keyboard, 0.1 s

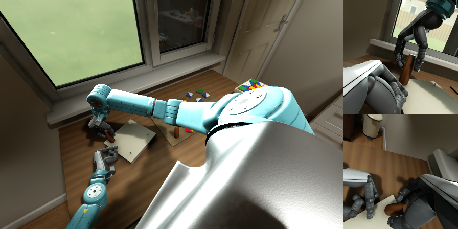R -295 521 366, 29 96 -5, -94 29 15, 34, tips 15 22 124, 21 72 125, 4 72 125. L -263 572 323, 37 46 81, 86 16 -48, 0, tips 21 -44 80, 17 -49 125, 6 -43 74. Base. Head -57 47. Camera 1383, 0 73 69, 100 0 0

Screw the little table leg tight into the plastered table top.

R> q12
